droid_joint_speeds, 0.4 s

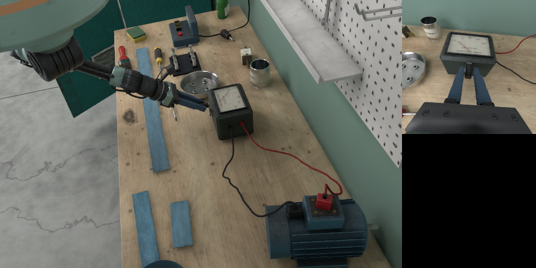R joints -123 75 135 124 -3 -18 125, 376 198 111, 80 0 -60, 0 -100 0, 21. Torso joints 781. Camera 298 -790 924, 4 72 -69, 98 -18 -12

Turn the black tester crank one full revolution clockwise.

[-0.03, 0.03, 0.01, 0.04, 0.00, 0.01, 0.00, 0.60, 0.000]
